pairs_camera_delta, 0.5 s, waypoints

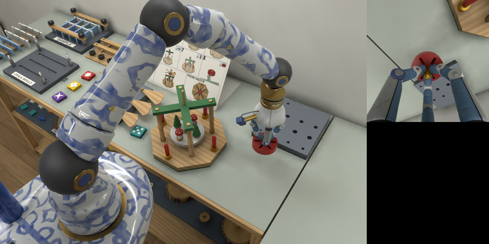R 247 49 996, 7 68 73, 17 -73 66, 11, tips 0 -13 146, 11 6 146, -12 7 146. Base. Camera 879, -8 -69 -72

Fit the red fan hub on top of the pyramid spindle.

position x=-74 y=-83 z=-39 rotation rx=+0.1 ry=+8.1 rz=+8.5 grip=-11 thumb thumb_x=+0 thumb_y=+12 thumb_z=-6 index index_x=-15 index_y=-9 index_z=-10 middle middle_x=+15 middle_y=-8 middle_z=-9 | base forward=+0 left=+0 turn_left=+0.0
